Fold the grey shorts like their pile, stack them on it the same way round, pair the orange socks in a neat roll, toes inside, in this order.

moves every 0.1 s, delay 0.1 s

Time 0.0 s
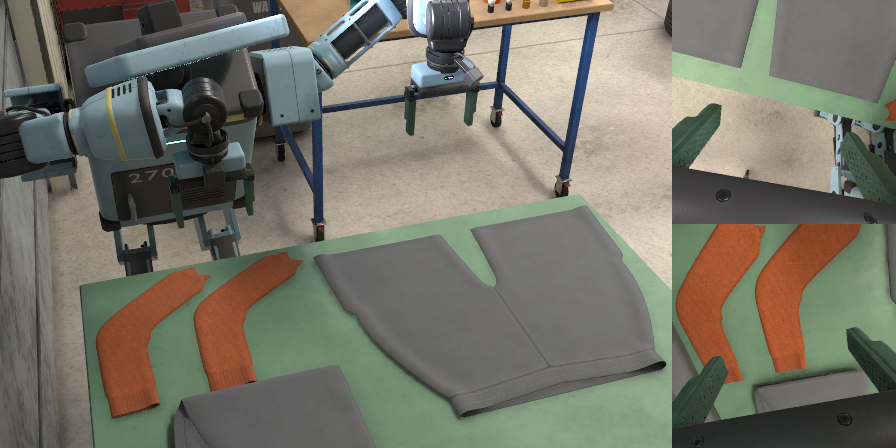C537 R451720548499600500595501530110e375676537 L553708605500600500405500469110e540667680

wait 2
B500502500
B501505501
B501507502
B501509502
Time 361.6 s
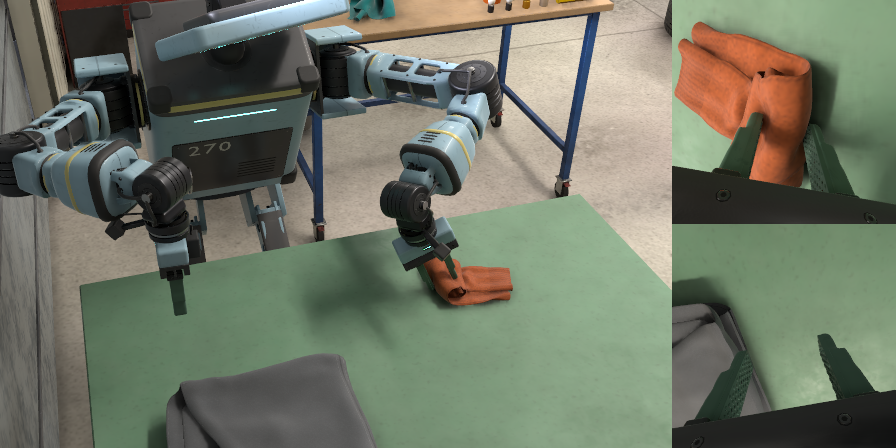C537 R438740517502600491476509597061e369697556 L555775570539592509411540479039e572700628

L504499501502500493500
L504499501502500493493
L504499501501500494500
L503499501501500495493
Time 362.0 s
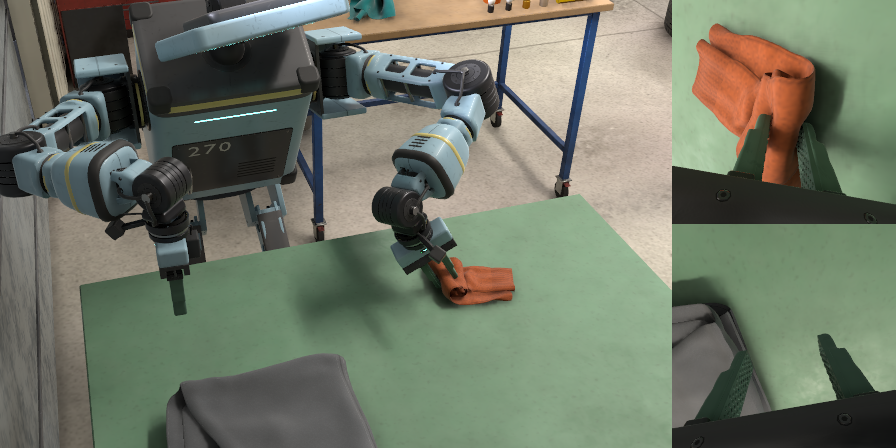C537 R438740517502600491476509597061e369697556 L557774570549586511416550481026e570698625

L502499501501500495500
L502500500501500496493
hold
L501500500500500499494
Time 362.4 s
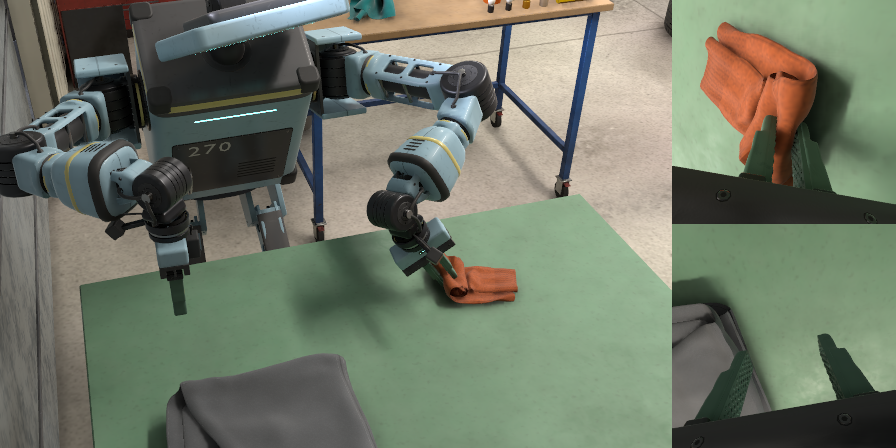C537 R438740517502600491476509597061e369697556 L558774571554583512419556482016e568698623

L501499500
hold
hold
L501500500500500500495
hold
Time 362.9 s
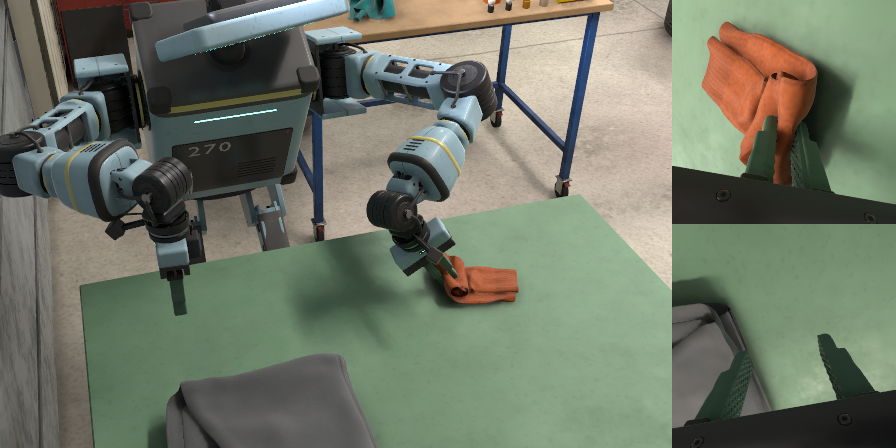C537 R438740517502600491476509597061e369697556 L558774571555583512419556482014e568698623

L500500500
hold
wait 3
L501498500499500505500
L503495500498500511500
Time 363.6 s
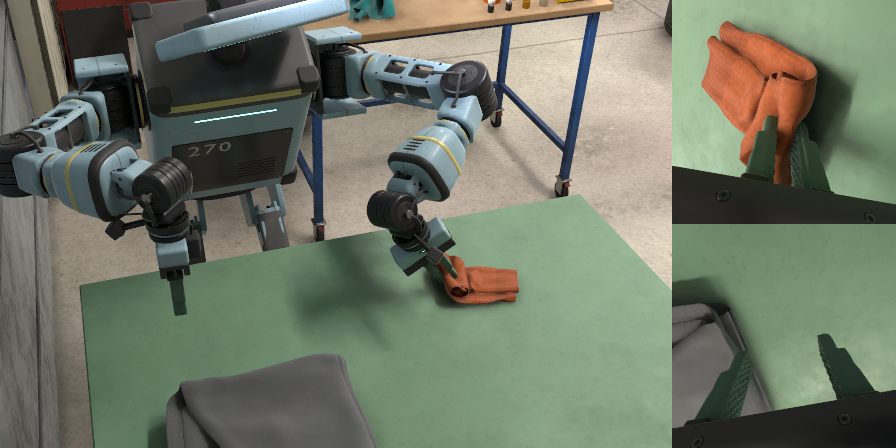C537 R438740517502600491476509597061e369697556 L559774571555583512419556482014e568698623

L504493501497501513500
L504494500497501513500
L503495500497501514500
L504496500497501515500
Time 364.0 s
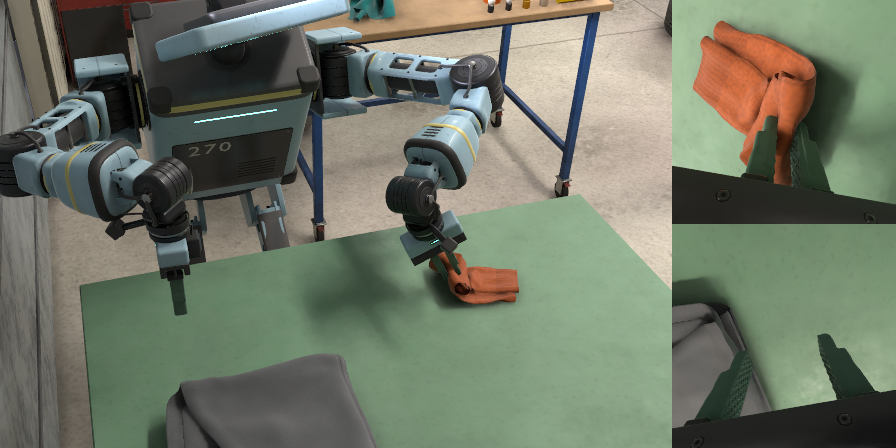C537 R438740517502600491476509597061e369697556 L560771571539592509410540480014e574698631

L505496500497501515500
L506497500497501516500e511503521
L507497500496502517500e510503520
L507496500496502518500
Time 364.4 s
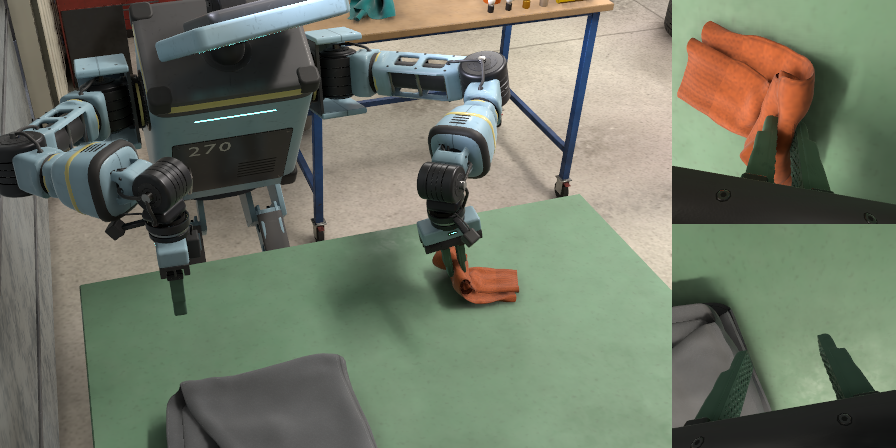C537 R438740517502600491476509597061e369697556 L562769571517598504404518480013e579699640

L507497501497502518500
L507499501498502518500
L506499500497501518500
L506500500497501518500
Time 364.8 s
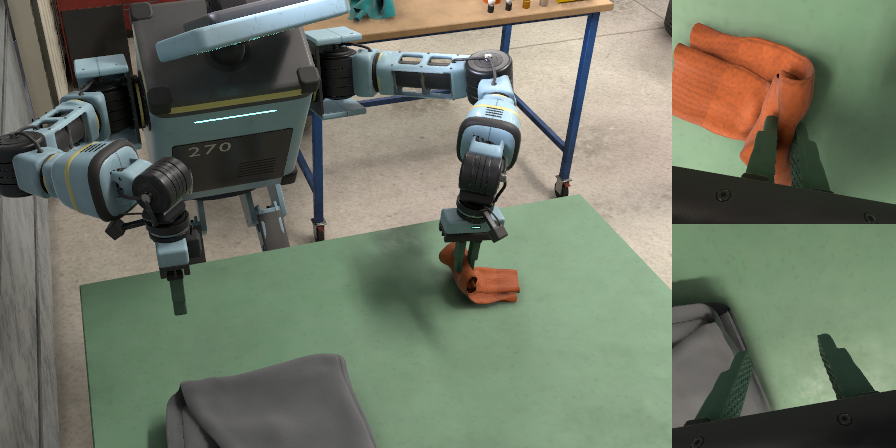C537 R438740517502600491476509597061e369697556 L565768571490600499402490483013e582703647

L507501500497502518500
L507500500497502518500
L506500500497501517500
L505501500497501516500
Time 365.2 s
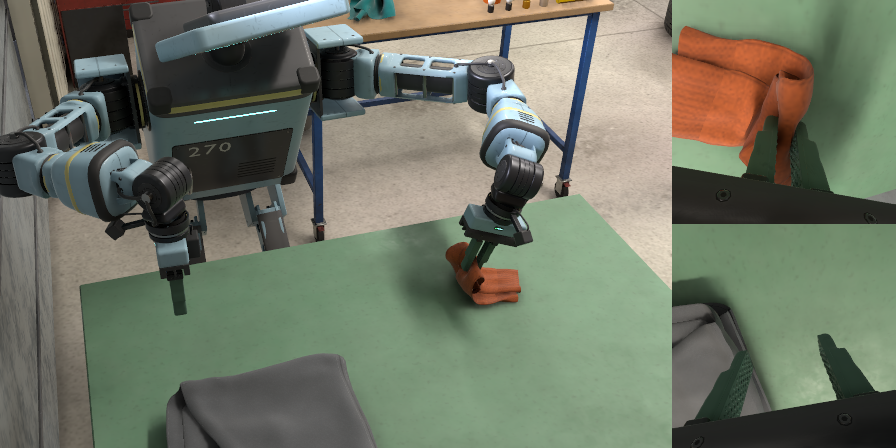C537 R438740517502600491476509597061e369697556 L568768571464593495408463486013e584708650

L505501500498502516500
L505501500498502516504e498507491
L504502500498502515500
L504502500498502515500
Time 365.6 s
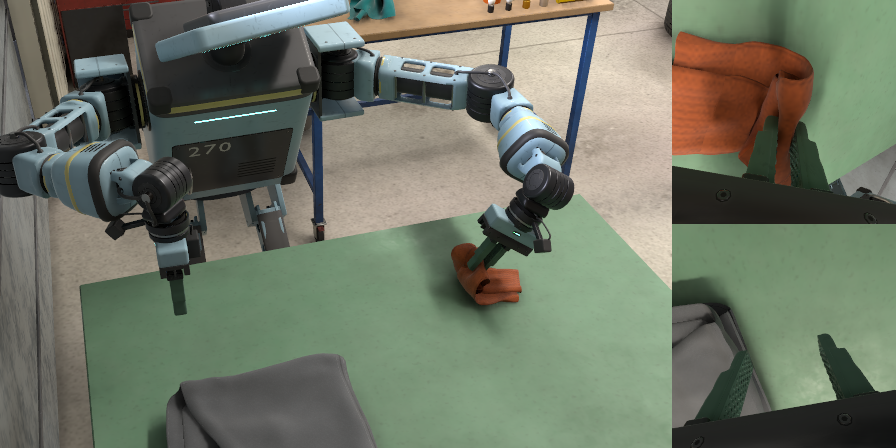C537 R438740517502600491476509597061e369697556 L571769571442581492420442490013e584712649

L504503500499502515500
L504503500499502514500
L503504500499502513500
L502503500499502512500
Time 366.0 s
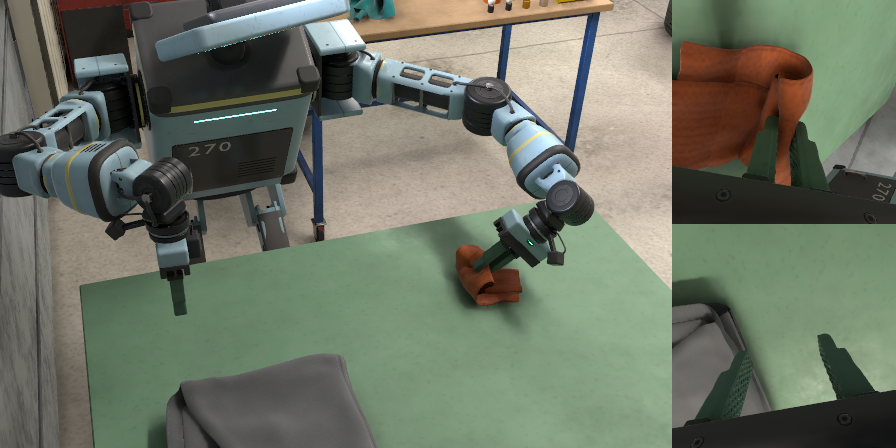C537 R438740517502600491476509597061e369697556 L573770571425566493434425493013e581718644

L501502500499501507500
hold
hold
hold
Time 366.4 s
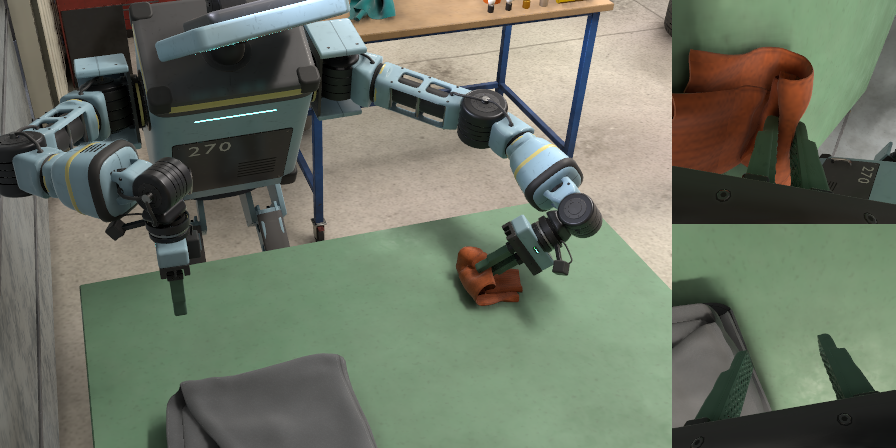C537 R438740517502600491476509597061e369697556 L573770571418557493443418496012e579721639

L501500500501500500506
L501499500501500501510
L501498500500500500506
L501498500
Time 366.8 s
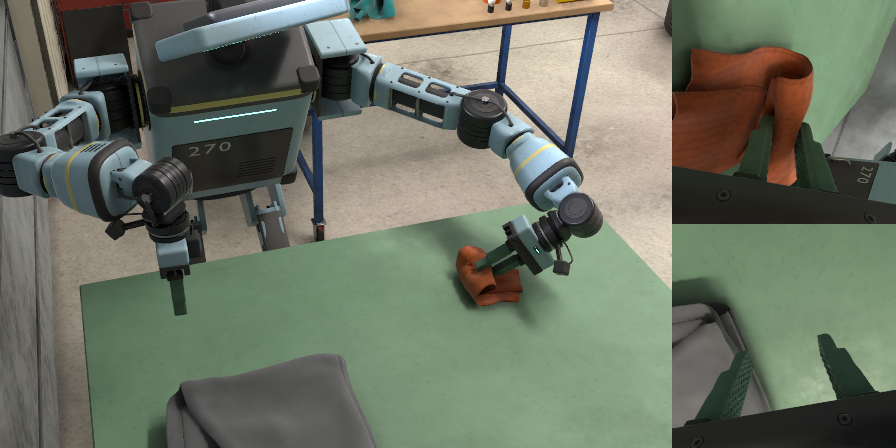C537 R438740517502600491476509597061e369697556 L574770571418557493443418495023e579721639

L502498500
L503497500500500500510
L504497500500500499500
L504497501500500499510
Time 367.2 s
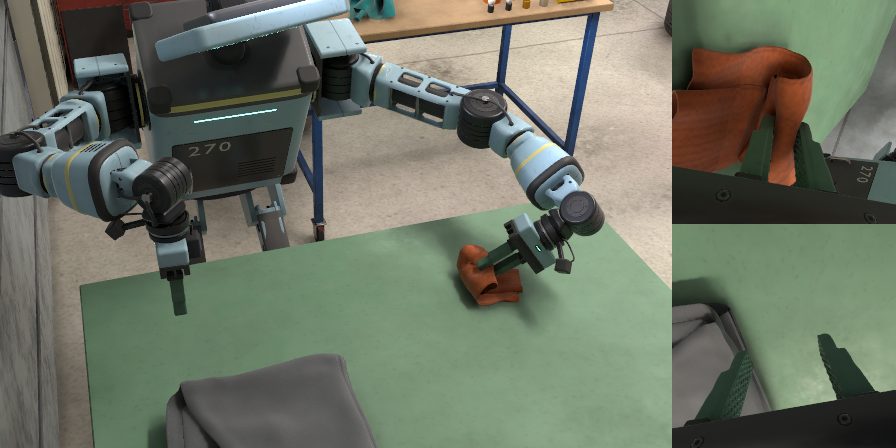C537 R438740517502600491476509597061e369697556 L574769571419558493443418495023e579721639

L504497501500500498500
L505497501500500498503
L506497500501500497500
L506497500501500497504
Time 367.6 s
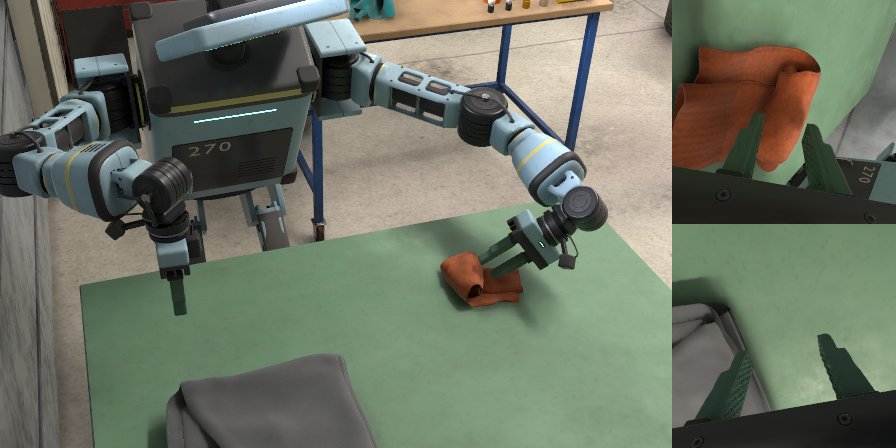C537 R438740517502600491476509597061e369697556 L576768572420560493441420495036e579720639

L506496500500500497500
L506496501500500496503
L506496501500500496500
L505496501500500496504
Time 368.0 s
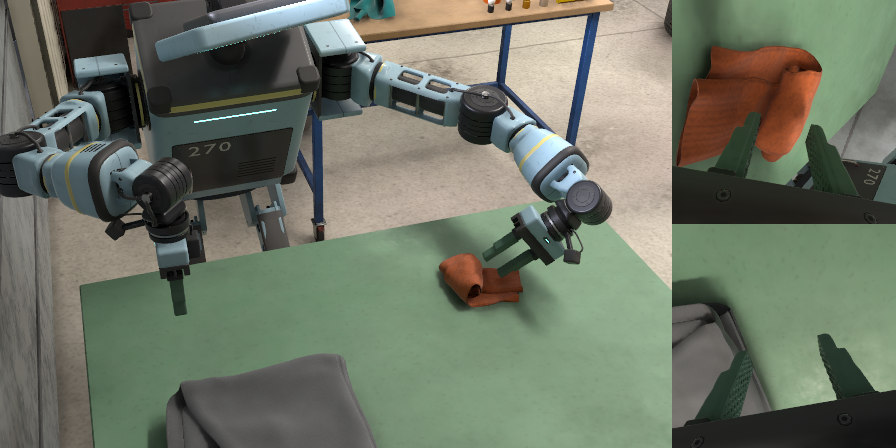C537 R438740517502600491476509597061e369697556 L579766572423564493436423494043e579718639

L504496500500500495500
L504495500501500494503
L504495500501500494500
L503495500500500494504
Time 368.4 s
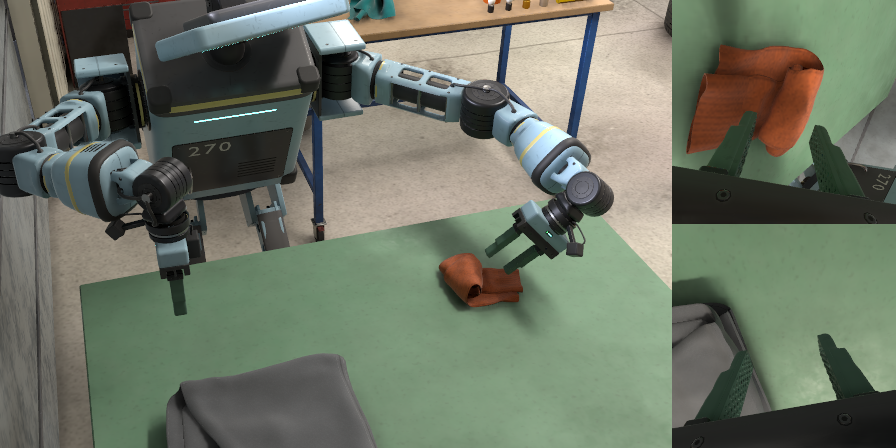C537 R438740517502600491476509597061e369697556 L581764572428569494431428494050e580716640

L501495501500500494500
L500494501501500493504
L499493500501500493500e502488507
L499492499500500493504
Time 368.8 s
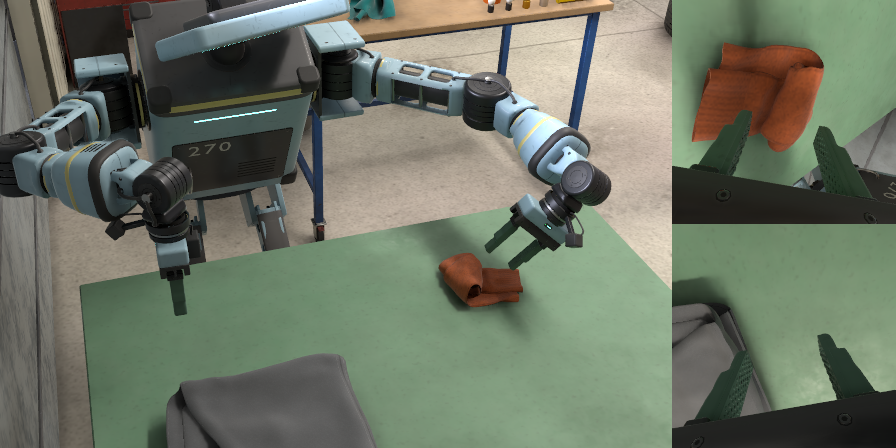C537 R438740517502600491476509597061e369697556 L582762572435576495424435493058e581712643

L498492500501500492500
L497493500501500492500
L498495500
hold
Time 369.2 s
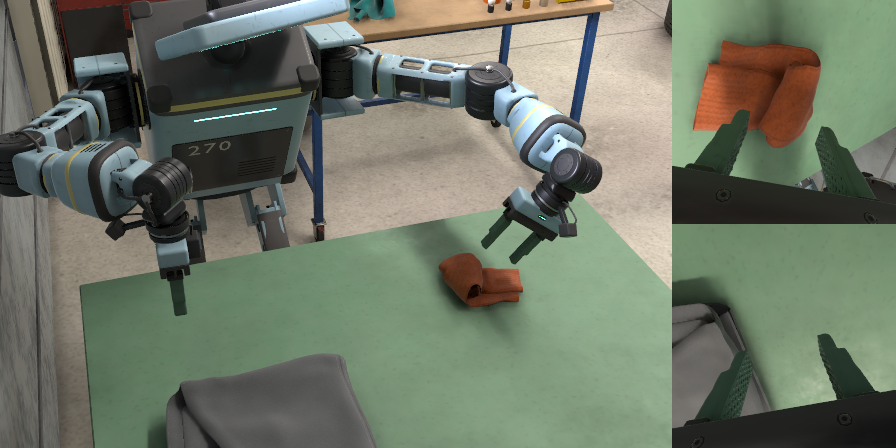C537 R438740517502600491476509597061e369697556 L581759572445583496417445493062e582708646

L500500500
L500500500500500500500
L499499500500499499497
L495498498500498495500
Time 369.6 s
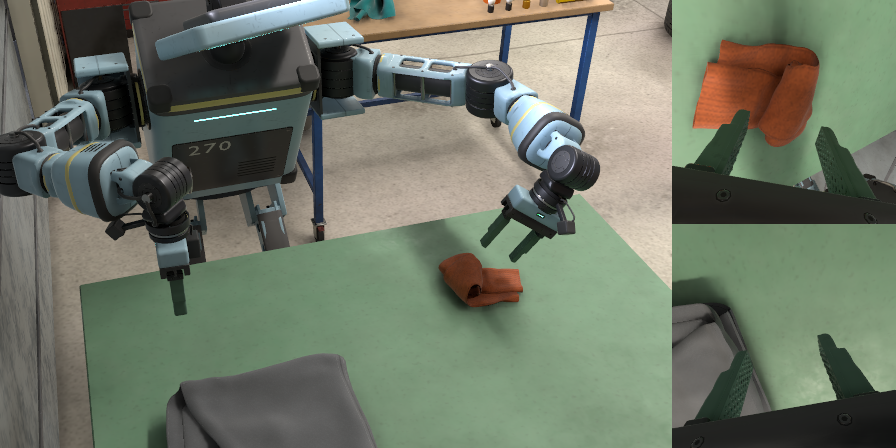C537 R438740517502600491476509597061e369696557 L581758572446584495416445493060e582707646

L491498497501497490500
L489498497501497488500
L489498497501497488497
L489499497502496488500
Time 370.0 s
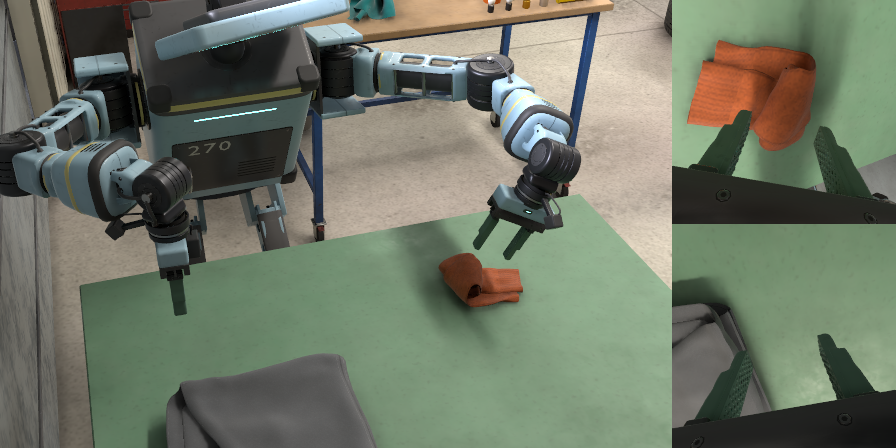C537 R438740517502600491476509597061e369696557 L577757571459591495410458489056e583705649

L489500496502496488500e498489500
L489501496502497487500
L488500497502497487496
L488501497503496486500
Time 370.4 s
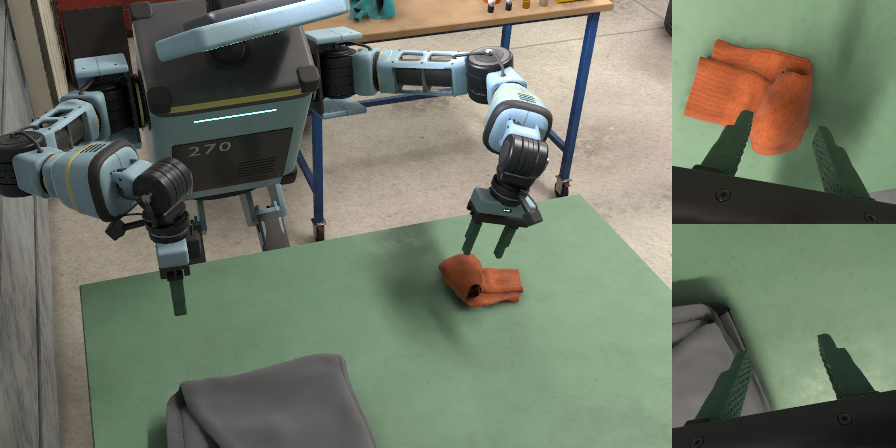C537 R438740517502600491476509597061e369697556 L572757569477597496404477483052e583701649

L487504497504496485500
L486506496504496483500
L486506496504496483496
L486507496504496484500
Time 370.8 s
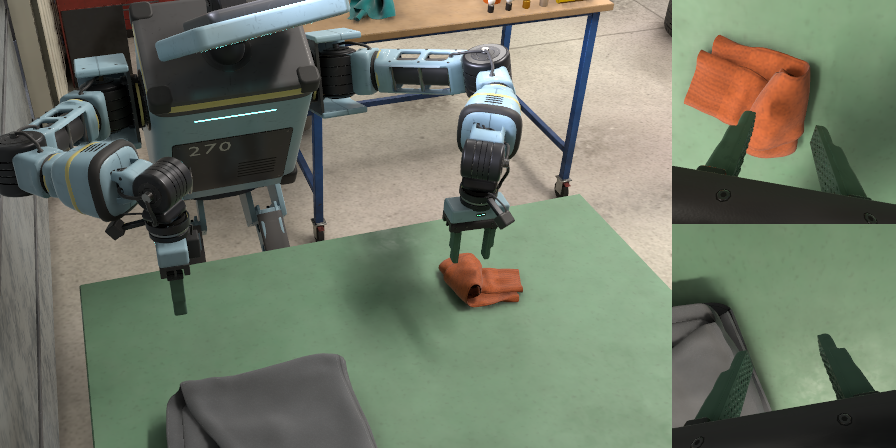C537 R438740517502600491476509597061e369697556 L566759567501600501403501476048e580697644

L488508497504496484500e487491478
L491509498503497487500e488492481
L494509498502498490500
L497509499502499493500
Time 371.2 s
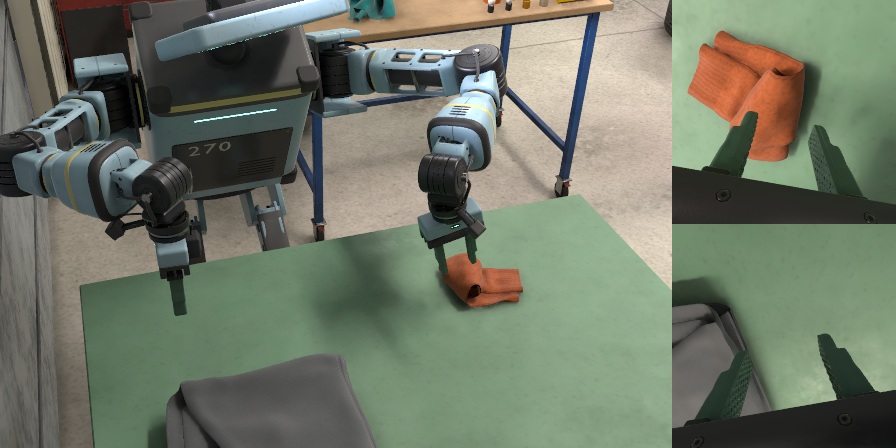C537 R438740517502600491476509597061e369697556 L561763566522597506407523472048e575694635

L499509500502500495500
L500510500502500496500
L500510500501500497500
L500510500500500498500
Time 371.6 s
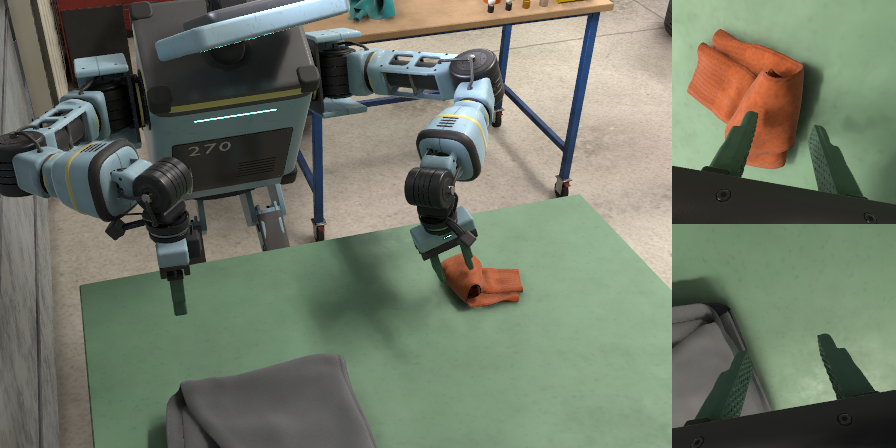C537 R438740517502600491476509597061e369697556 L561767566530595509409531472048e573695631

L500510500500500498500
L500510500
L500509500
L501509500
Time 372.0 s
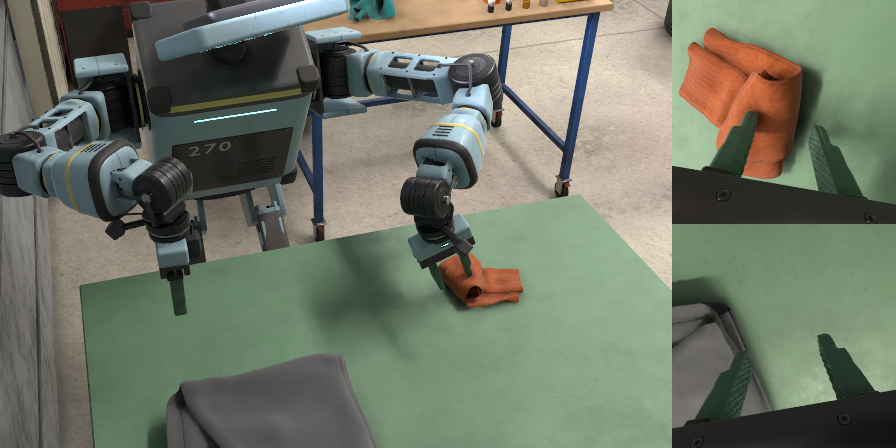C537 R438740517502600491476509597061e369697556 L561771566532594509410533472048e572696629

L501509500
L500507500
L500505500501500500492
L501503500501500498500
